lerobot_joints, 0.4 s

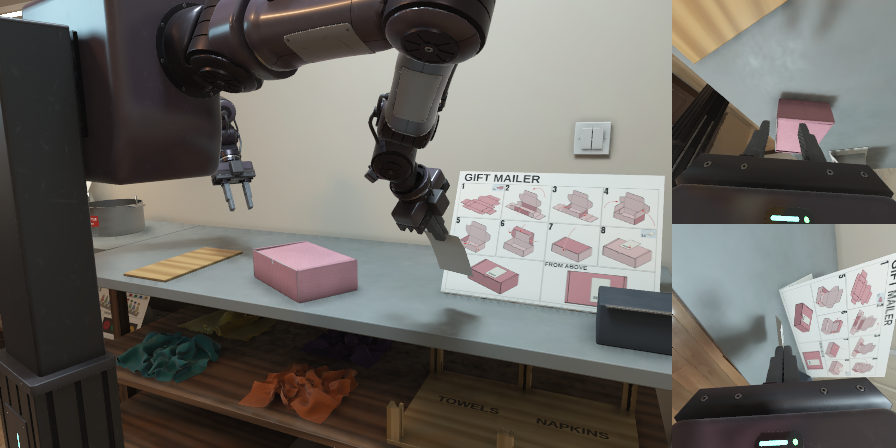R joints 63 95 -89 134 -26 -38 21, 453 -324 181, 69 -3 -73, 72 -9 69, 0. L joints 105 55 -124 80 -65 42 10, 495 297 175, -15 -48 -87, 95 -30 0, 40. Torso joints 845. Base. Camera -367 -762 378, 75 63 -19, 64 -77 -2
{"right_j1.pos": 63.0, "right_j2.pos": 94.8, "right_j3.pos": -89.1, "right_j4.pos": 134.3, "right_j5.pos": -26.4, "right_j6.pos": -38.4, "right_j7.pos": 21.4, "right_grip.pos": 0, "left_j1.pos": 105.0, "left_j2.pos": 55.0, "left_j3.pos": -124.3, "left_j4.pos": 80.3, "left_j5.pos": -64.8, "left_j6.pos": 41.7, "left_j7.pos": 9.6, "left_grip.pos": 37, "t1.pos": 845.2, "forward.pos": 0.0, "left.pos": 0.0, "turn_left.pos": 0.0}

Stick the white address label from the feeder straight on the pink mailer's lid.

{"right_j1.pos": 74.7, "right_j2.pos": 66.9, "right_j3.pos": -87.4, "right_j4.pos": 134.8, "right_j5.pos": -72.4, "right_j6.pos": -48.7, "right_j7.pos": 70.5, "right_grip.pos": 0, "left_j1.pos": 105.1, "left_j2.pos": 55.2, "left_j3.pos": -124.3, "left_j4.pos": 80.6, "left_j5.pos": -64.9, "left_j6.pos": 41.7, "left_j7.pos": 9.6, "left_grip.pos": 37, "t1.pos": 844.4, "forward.pos": 0.0, "left.pos": 0.0, "turn_left.pos": 0.0}
